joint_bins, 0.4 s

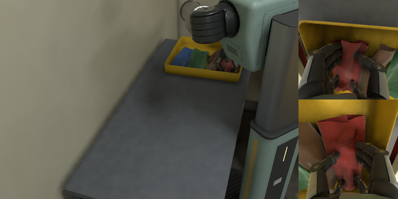R joints 88 39 -125 95 -57 -4 -77, 491 -272 26, -3 -4 -100, -75 -66 5, 42, tips 0 -31 145, 23 29 146, 0 28 146, -23 28 147. L joints 77 -19 -114 65 -66 -1 38, 410 -173 25, -4 -3 -100, 74 67 -5, 32, tips 0 27 144, 23 -25 146, 0 -23 147, -23 -23 146. Torso joints 817. Base. Camera -732 843 998, 72 -33 -61, -47 -88 -7

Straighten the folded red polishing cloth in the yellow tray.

141 127 132 125 112 142 126 86 128 129 128 128 128 128 128 128 128 128 128 128 139 136 140 141 121 134 130 74 128 129 128 128 126 129 128 125 128 128 124 128 128 128 128 128
